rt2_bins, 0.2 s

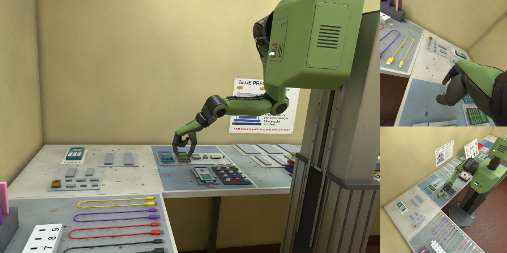R 318 -286 121, 3 0 -100, 94 -34 3, 18, tips 15 24 124, 15 70 125, 6 43 74, -10 40 66. Base. Camera 498 751 478, -18 -96 -23, -98 17 7

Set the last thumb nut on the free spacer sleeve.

0 128 128 128 128 128 128 207 128 128 128 128 128 128 128 128 128 128 128 128 167 128 132
